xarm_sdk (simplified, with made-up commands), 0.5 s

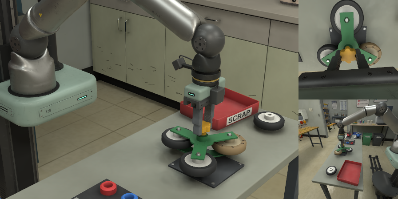R 675 62 108, 0 0 -100, -4 100 0, 36. Camera 1283 -805 662, -61 67 -42, 74 67 0
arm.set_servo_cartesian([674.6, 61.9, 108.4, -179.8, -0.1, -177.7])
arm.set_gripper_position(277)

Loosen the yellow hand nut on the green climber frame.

arm.set_servo_cartesian([675.2, 59.8, 107.2, -180.2, 0.0, -114.5])
arm.set_gripper_position(3)
